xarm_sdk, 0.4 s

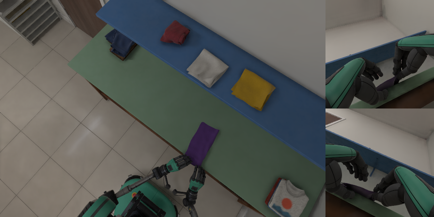R 544 -76 23, 93 34 -14, 13 4 99, 0, tips 16 35 126, 22 48 125, 3 49 126, -12 47 122, -28 49 109. L 542 -17 14, 87 -48 -13, -12 6 -99, 35, tips 15 -22 125, 21 -72 126, 4 -72 126, -12 -73 122, -28 -75 109. Base. Camera 450 109 1219, 21 16 -96, 60 -80 0
right.set_servo_cartesian([543.8, -76.1, 22.8, 97.9, -0.4, 110.3])
right.set_gripper_position(0)
right.move_thumb(15.5, 35.3, 125.7)
right.move_index(21.8, 48.4, 124.9)
right.move_middle(3.1, 49.3, 125.9)
right.move_ring(-12.1, 46.6, 121.6)
right.move_little(-27.7, 48.9, 109.1)
left.set_servo_cartesian([542.0, -17.1, 13.5, -97.7, -0.1, -119.0])
left.set_gripper_position(313)
left.move_thumb(15.0, -21.7, 124.6)
left.move_index(20.5, -72.0, 125.8)
left.move_middle(3.9, -72.1, 125.9)
left.move_ring(-12.0, -73.2, 122.0)
left.move_little(-27.6, -75.1, 109.4)
base.move(0.0, 0.0, 0.0)

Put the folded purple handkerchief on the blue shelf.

right.set_servo_cartesian([543.7, -76.1, 22.9, 97.9, -0.4, 110.3])
right.move_thumb(15.4, 48.5, 121.7)
right.move_index(20.6, 44.8, 123.4)
right.move_middle(3.7, 45.5, 123.9)
right.move_ring(-12.1, 47.3, 121.6)
right.move_little(-27.5, 49.2, 109.1)
left.set_servo_cartesian([542.8, -7.1, 14.8, -97.8, 0.0, -116.2])
left.set_gripper_position(314)
left.move_thumb(15.1, -21.3, 124.6)
left.move_index(20.6, -71.9, 125.8)
left.move_middle(3.9, -72.0, 125.9)
left.move_ring(-12.0, -73.0, 122.0)
left.move_little(-27.5, -74.9, 109.4)
